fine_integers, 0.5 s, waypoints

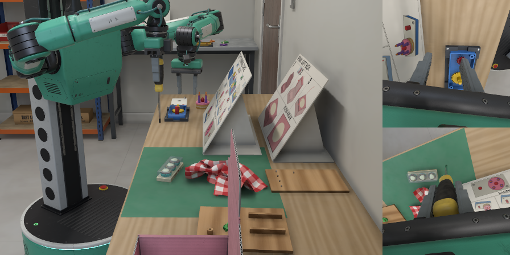R 629 -198 268, 0 -1 -100, -39 92 -1, 29. L 509 126 131, -1 1 -100, -91 -41 0, 47. Base. Camera 1484 -1252 582, -54 77 -34, 82 57 -1
62927,-19775,26763,6303,-30742,127,2875,50895,12579,13089,-26374,16985,179,4704,0,0,0

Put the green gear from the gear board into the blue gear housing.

62956,-19902,26751,6301,-30747,94,87,50923,12481,13103,-26364,16979,192,4704,8118,-13293,344
